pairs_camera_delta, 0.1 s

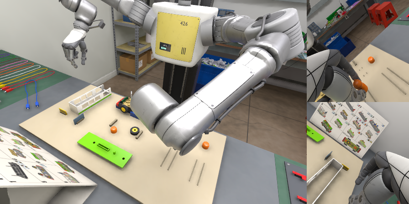R -343 -178 747, -6 80 59, -47 50 -72, 14, tips 15 30 134, 16 72 135, 7 47 80, -11 43 71. L 79 128 504, -2 79 62, -65 45 -61, 5, tips 16 -36 134, 17 -67 135, 7 -48 68, -11 -47 60. Base. Camera 505, 6 -80 -59

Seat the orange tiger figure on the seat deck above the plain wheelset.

R: position x=+0 y=+0 z=+0 grip=+1 thumb thumb_x=+0 thumb_y=+1 thumb_z=+0 index index_x=+0 index_y=+0 index_z=+0 middle middle_x=+0 middle_y=+0 middle_z=+0 ring ring_x=+0 ring_y=+0 ring_z=+0 | L: position x=-33 y=-46 z=+26 rotation rx=+0.7 ry=-2.3 rz=-1.8 grip=-5 thumb thumb_x=+0 thumb_y=-10 thumb_z=-3 index index_x=+1 index_y=+10 index_z=-3 middle middle_x=+0 middle_y=+0 middle_z=+0 ring ring_x=+0 ring_y=+0 ring_z=+0 | base forward=+0 left=+0 turn_left=+0.0
